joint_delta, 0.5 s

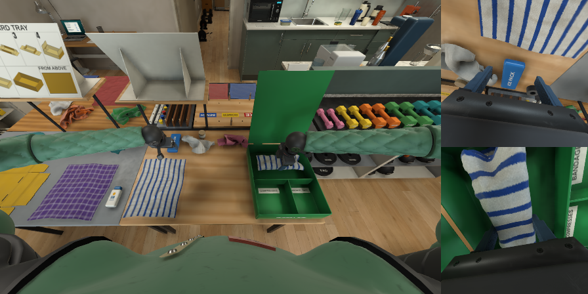R joints 83 65 -118 126 57 -62 -19, 563 -322 77, 13 0 -99, -99 0 -13, 68. L joints 65 64 -95 123 43 -65 71, 649 303 94, 37 0 -93, 0 100 1, 90. Torso joints 833. Base. Head 0 52. Camera 137 -1 764, 61 0 -79, 0 -100 0

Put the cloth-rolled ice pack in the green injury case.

R483486485481473523515494 L500501500502500499500500 B500500500 E500499
